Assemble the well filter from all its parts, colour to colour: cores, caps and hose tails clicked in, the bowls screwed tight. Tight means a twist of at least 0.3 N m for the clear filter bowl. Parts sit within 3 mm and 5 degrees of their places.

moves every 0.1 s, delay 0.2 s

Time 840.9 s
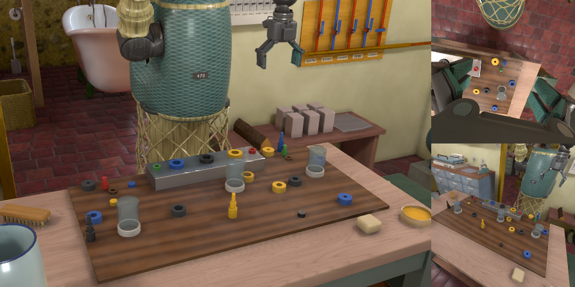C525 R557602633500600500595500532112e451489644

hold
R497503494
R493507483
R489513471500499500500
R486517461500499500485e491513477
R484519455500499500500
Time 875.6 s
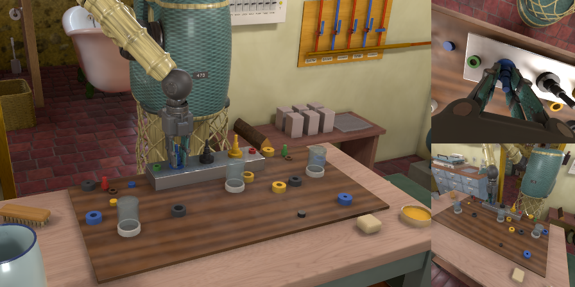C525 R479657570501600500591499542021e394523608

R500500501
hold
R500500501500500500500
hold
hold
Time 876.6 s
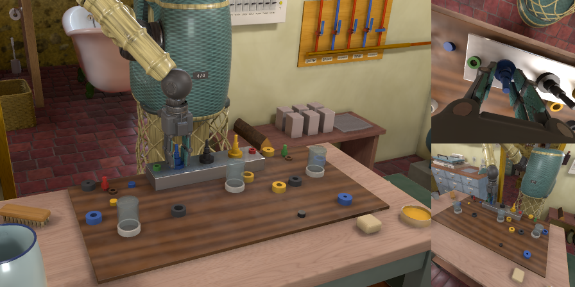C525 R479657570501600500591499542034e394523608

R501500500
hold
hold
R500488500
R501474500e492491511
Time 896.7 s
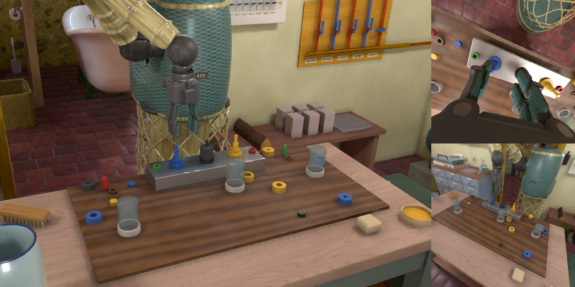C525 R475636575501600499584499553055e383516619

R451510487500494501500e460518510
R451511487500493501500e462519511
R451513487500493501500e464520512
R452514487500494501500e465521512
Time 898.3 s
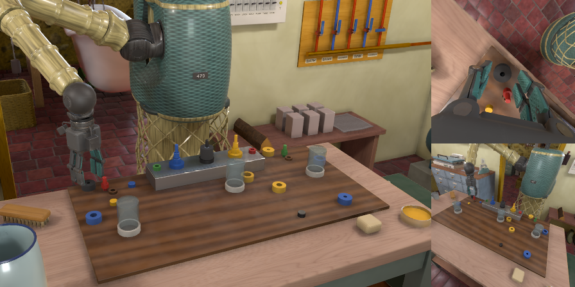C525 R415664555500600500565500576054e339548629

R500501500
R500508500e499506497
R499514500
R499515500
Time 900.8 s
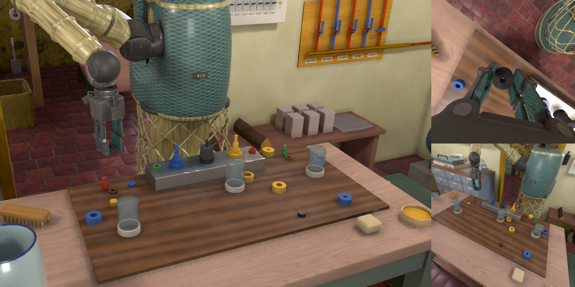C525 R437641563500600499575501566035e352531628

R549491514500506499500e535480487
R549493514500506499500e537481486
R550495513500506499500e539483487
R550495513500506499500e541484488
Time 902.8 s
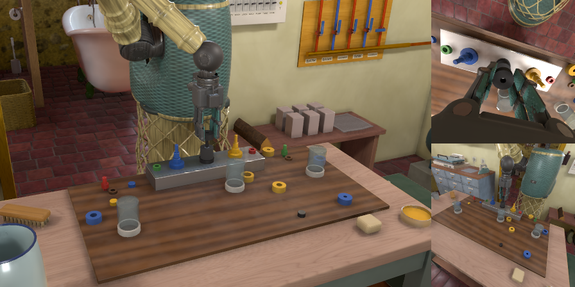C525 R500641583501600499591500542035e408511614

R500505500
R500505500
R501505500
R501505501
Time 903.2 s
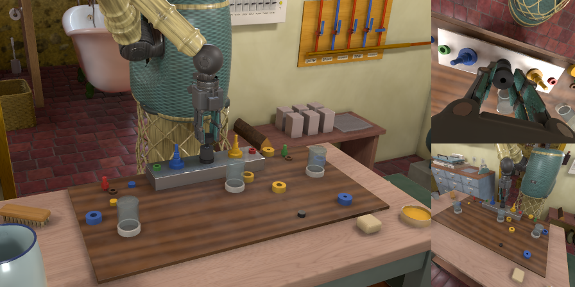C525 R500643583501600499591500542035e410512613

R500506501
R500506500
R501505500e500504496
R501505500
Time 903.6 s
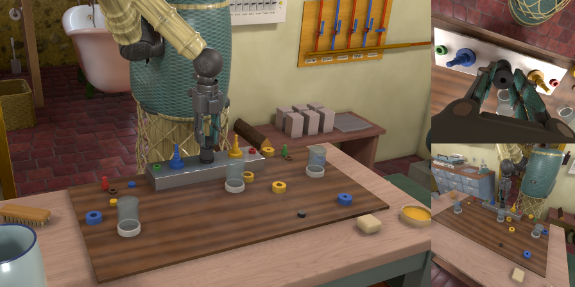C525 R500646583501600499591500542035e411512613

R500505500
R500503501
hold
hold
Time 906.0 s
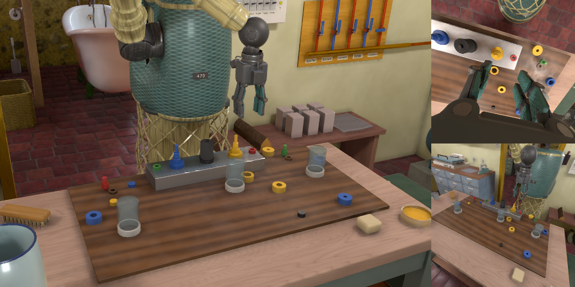C525 R537624593500600500592500539054e436506618

R550501511500502500500
R550500510
R550500510e541508503
R549501510499501499500e540510503
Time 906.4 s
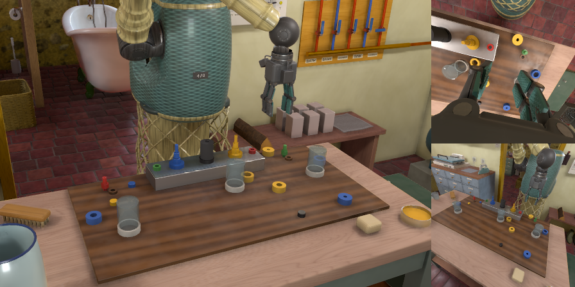C525 R562624599500600500593500537054e456508619

R549500510e540511504
R547501510500501499500e539512505
R542505509e535513504
R534512507e531514502
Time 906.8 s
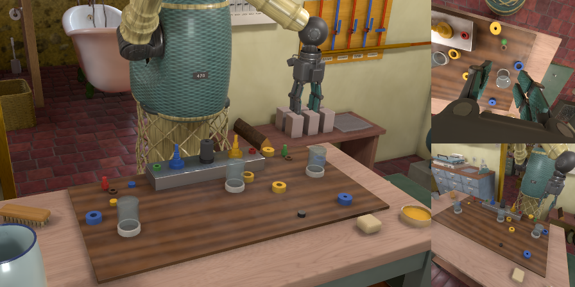C525 R583625604500600500593500536054e475513622

R524527505500501499500e527517499
R516540503e524520496
R509548501500501500500e521522493
R505550501e519522492
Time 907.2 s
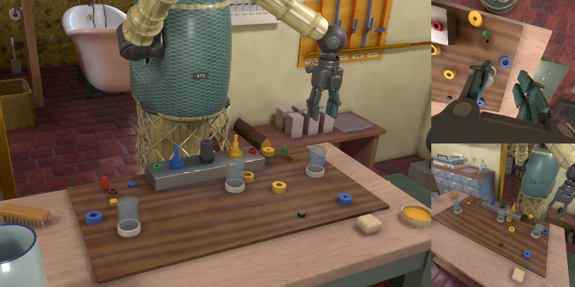C525 R592636607500600500594500535054e488521622

R501548501499501499500e516520493
R500542501e514518494
R499533500e511515495
R500524500e508512497
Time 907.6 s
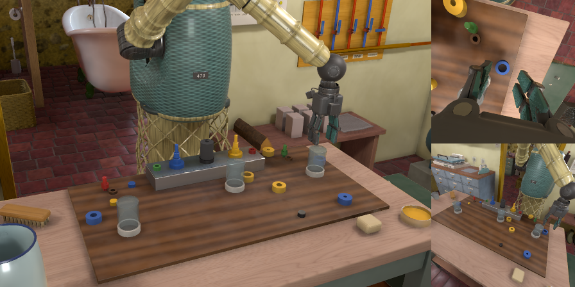C525 R594659607501600500594500533054e495530619

R500512500
hold
hold
hold
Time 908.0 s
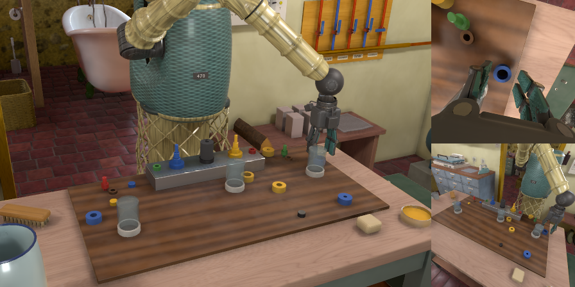C525 R594664607501600499594499533054e498534619

R500508500
R500516500
R500516500
R500512500
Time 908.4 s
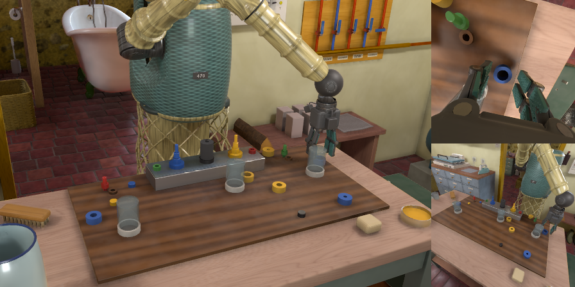C525 R594667607501600499594499533054e499535618

R500507500
hold
hold
R500499501500500500476
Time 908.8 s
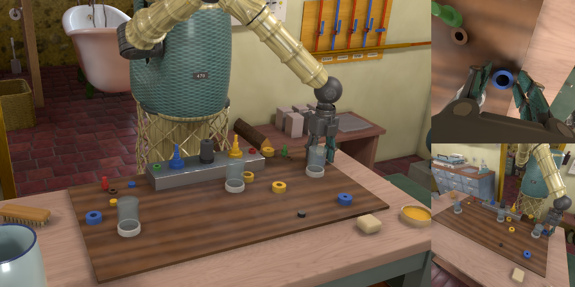C525 R594670607501600499594499533054e500537618

hold
R500500500
hold
hold
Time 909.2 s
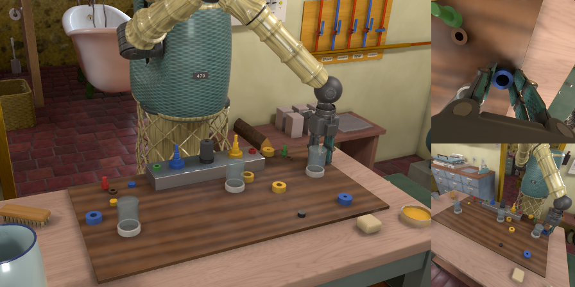C525 R594670607501600499594499533036e500537618

R500500500500500500492
hold
hold
hold
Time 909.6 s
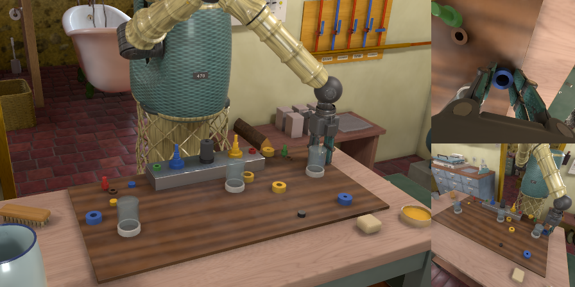C525 R594670607501600499594499533036e500537618

hold
R499501500
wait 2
R500489500
R500476500e491489501
R499462500e486482503
R499453500e484478506
R499449500e482477507
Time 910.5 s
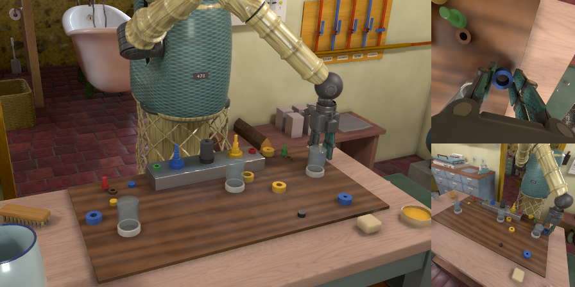C525 R594663607501600499594499533036e497532619

R498449500500499501500e482478507
R495449499
R492450498501499500500
R487458497
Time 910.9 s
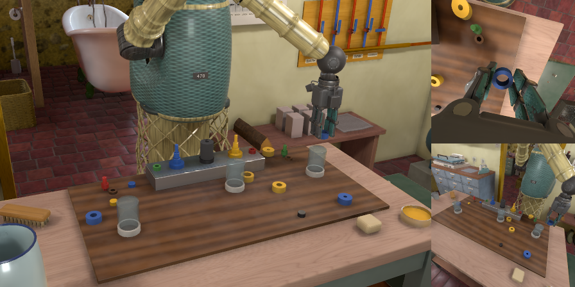C525 R593641607501600499594500534036e488521622

R480468495e474484501
R470482493500499501500e469487496
R461493490
R454500489500499500500
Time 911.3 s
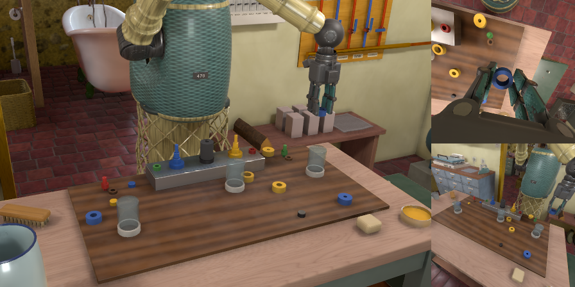C525 R586624605501600499594499535036e476513622

R451500488e458490494
R450500488e457492494
R450501488501499501500e458493495
R451500489e458494497
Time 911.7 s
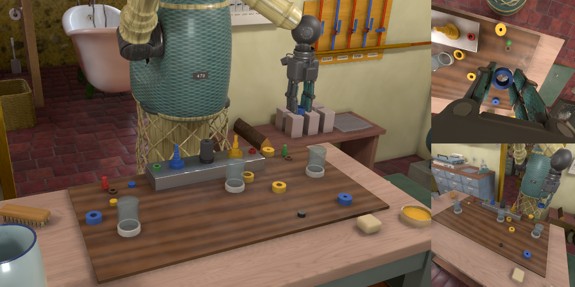C525 R565623599501600499593499536036e458509619

R451500489500499501500e458495499
R450500488e457496500
R450500488e457497500
R450501488500499501500e457498501
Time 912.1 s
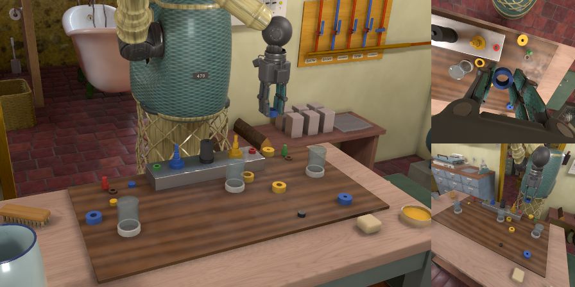C525 R543624592501600499593499538036e438506618

R450501488e457500503
R451500488e457501504
R451500488500499500500e457502505
R450500488e456503506
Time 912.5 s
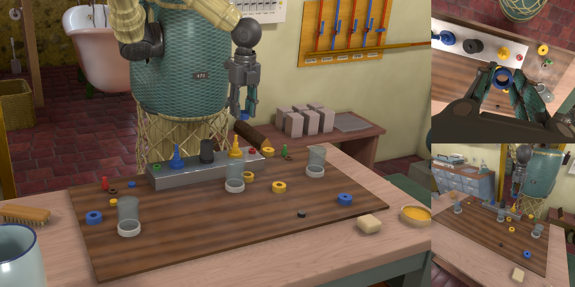C525 R518624585501600499592499539036e418506618

R450500489e457505507
R451500488500499501500e458506508
R452500488e459508508
R456504490e464509507
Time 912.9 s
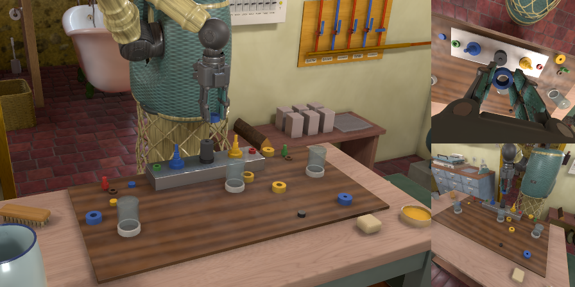C525 R496624579502600499592499540036e398509620

R462510491e472509505
R473521493500499501500e484510498
R484531496e495511491
R494530498e503509489
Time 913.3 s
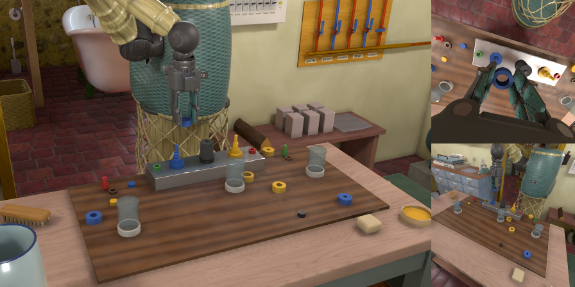C525 R481627574501600499591499541036e385513621

R498523500
R500512501
hold
hold
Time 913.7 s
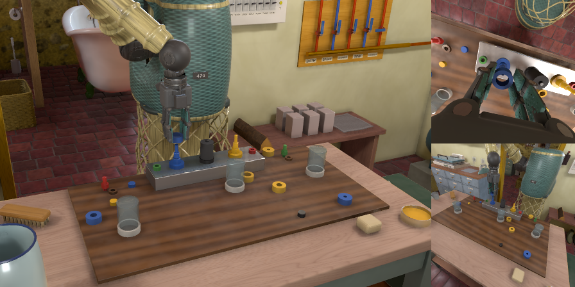C525 R478639573501600500591500541036e386516617

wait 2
R500500500
R501502500
R501504500
R501505500
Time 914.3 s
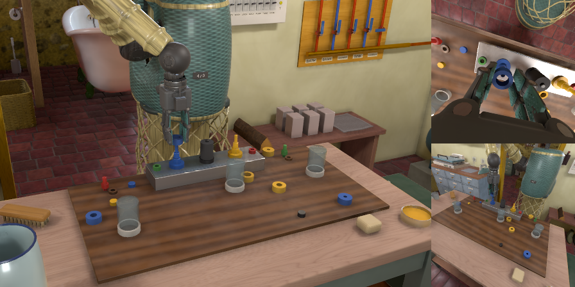C525 R478640573501600499591499541036e386516617

R500505501
R500505501
R500505500
R500505500
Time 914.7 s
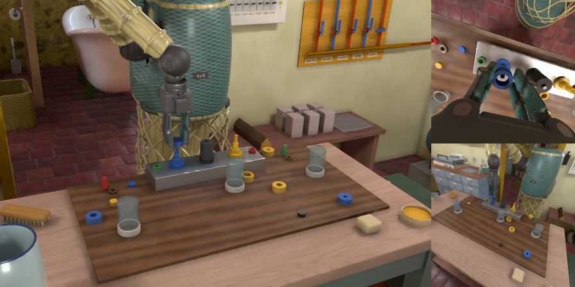C525 R478642573501600499591500541036e387517616

R500505500
R501505500
R501505500
R500505500
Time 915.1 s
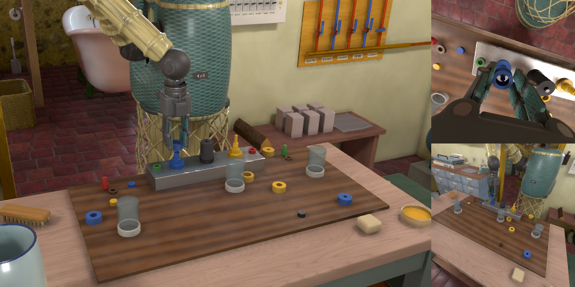C525 R478645573501600499591499541036e388517615

R500505501
R500505501e500504497
R501505500e500504496
R501506500e501503497
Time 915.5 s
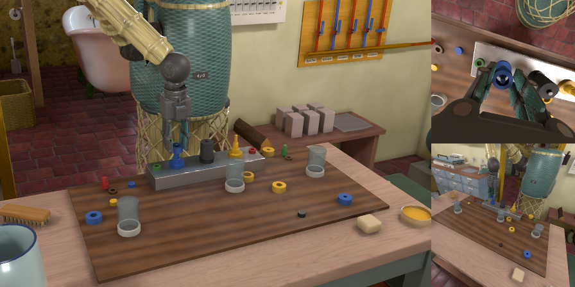C525 R478647573501600500591500541036e389518614

R500506500
R500505500
R500504500
R500505501
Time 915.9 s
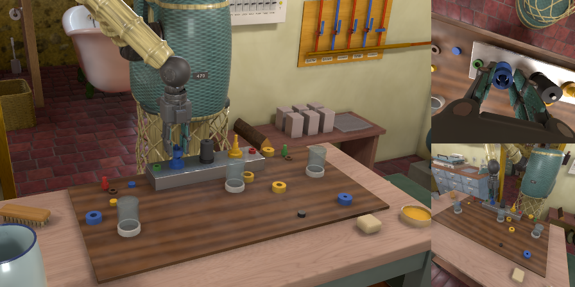C525 R478649573501600500591499541036e390519613

R501505501
R501505500
R500506500
R500506500
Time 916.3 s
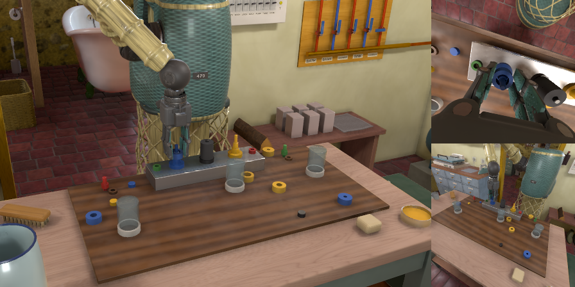C525 R478652573501600500591499541036e391520612

R500505500
R500505500
R500505500
R500505501
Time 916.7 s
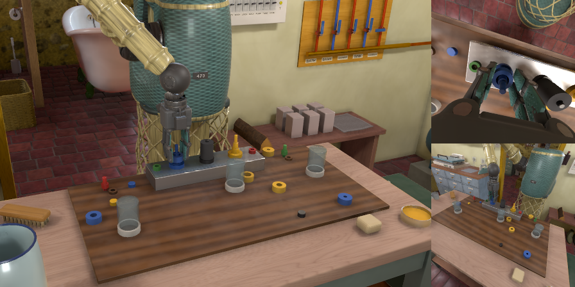C525 R478655573501600500591499541036e392521611

R500504501
hold
hold
R500500500
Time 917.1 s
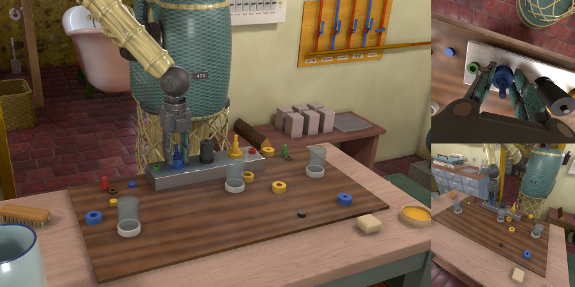C525 R478656573501600499591499541036e393521610

hold
hold
hold
R500500500500500500515
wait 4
